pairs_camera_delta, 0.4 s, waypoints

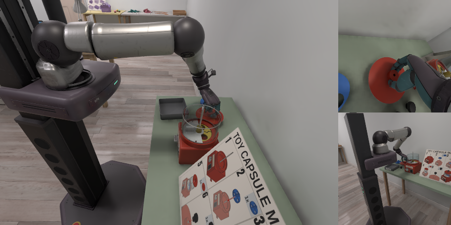R 215 0 856, -3 79 61, 63 49 -60, 26, tips 15 26 124, 24 67 125, 6 67 125, -10 43 56, -22 41 51. Base. Camera 1293, 3 -79 -61

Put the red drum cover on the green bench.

position x=+0 y=+20 z=+16 rotation rx=+0.1 ry=+0.1 rz=-0.2 grip=-15 thumb thumb_x=+2 thumb_y=+22 thumb_z=-7 index index_x=-2 index_y=-11 index_z=-3 middle middle_x=+0 middle_y=-9 middle_z=-3 ring ring_x=+0 ring_y=+0 ring_z=+0 little little_x=+1 little_y=-1 little_z=+0 | base forward=+0 left=+0 turn_left=+0.0
